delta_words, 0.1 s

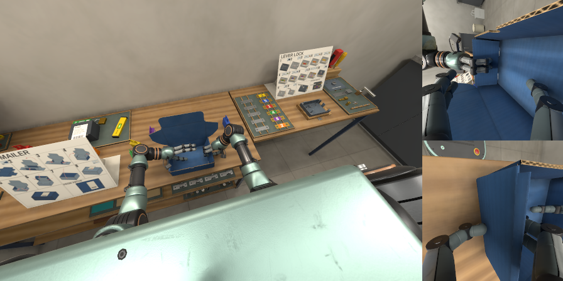R -8 747 351, -49 86 -11, -84 -51 -19, 21, tips 0 -18 127, 12 21 131, -12 21 131. L -120 693 332, 88 43 21, -42 90 -7, 123, tips 0 69 146, 12 -71 147, -12 -71 147. Base. Camera 771, 0 86 51, 100 0 0

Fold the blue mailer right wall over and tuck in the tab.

R down 2 away 1 tipleft 1 close 19t500513494i500486493m500486493 L left 1 down 11 near 5 tipnear 1 open 3t500530484i500500500m500500500 B500500500
